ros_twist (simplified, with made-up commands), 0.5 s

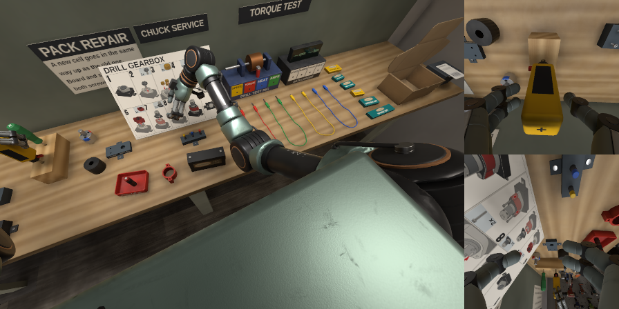R 656 -29 156, 20 59 -78, -97 22 -9, 56, tips 0 -37 135, 12 36 136, -12 36 136. L 692 479 189, 38 -3 -92, 9 100 0, 63, tips 0 41 145, 12 -39 146, -12 -39 146. Base. Camera 115 -28 651, 44 -22 -87, -45 -89 0

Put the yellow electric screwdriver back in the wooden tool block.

right_twist: {linear: {x: 0.000, y: 0.000, z: 0.000}, angular: {x: 0.00, y: 0.00, z: 0.00}}
right_gripper: {position: 0.056}
right_thumb: {thumb_x: 0.000, thumb_y: 0.000, thumb_z: 0.000}
right_index: {index_x: 0.000, index_y: 0.000, index_z: 0.000}
right_middle: {middle_x: 0.000, middle_y: 0.000, middle_z: 0.000}
left_twist: {linear: {x: -0.009, y: 0.002, z: 0.022}, angular: {x: 0.00, y: 0.00, z: 0.00}}
left_gripper: {position: 0.066}
left_thumb: {thumb_x: 0.000, thumb_y: 0.000, thumb_z: 0.000}
left_index: {index_x: 0.000, index_y: -0.001, index_z: 0.002}
left_middle: {middle_x: 0.000, middle_y: -0.001, middle_z: 0.002}
cmd_vel: {linear: {x: 0.000, y: 0.000}, angular: {z: 0.000}}
